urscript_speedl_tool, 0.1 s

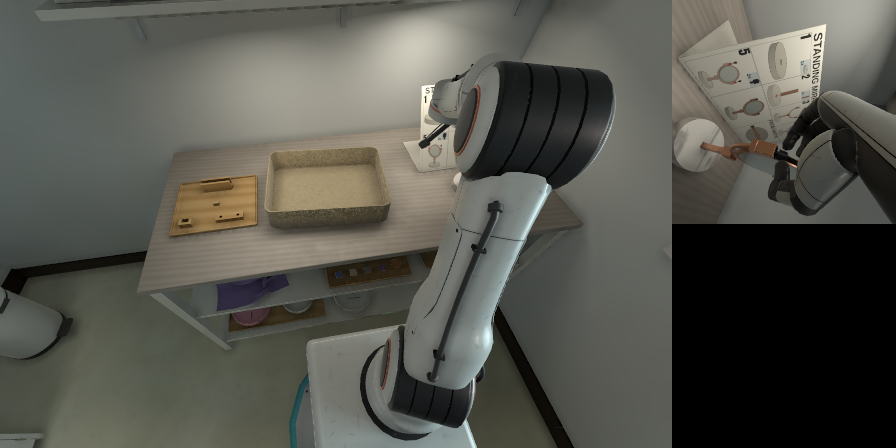R 443 509 715, 79 61 -1, -1 2 100, 8, tips 24 45 154, 25 88 157, 9 61 105, -14 57 94, -30 56 84. Base. Camera 1526, 0 80 60, 100 0 0

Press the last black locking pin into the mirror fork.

speedl(in_tool([0.008, -0.010, 0.000, 0.00, 0.00, 0.00]), a=5)
rq_move(240)
set_thumb([0.000, 0.000, 0.000])
set_index([0.000, 0.000, 0.000])
set_middle([0.000, 0.000, 0.000])
set_ring([0.000, 0.000, 0.000])
set_little([0.000, 0.000, 0.000])
set_base([0.000, 0.000, 0.00])
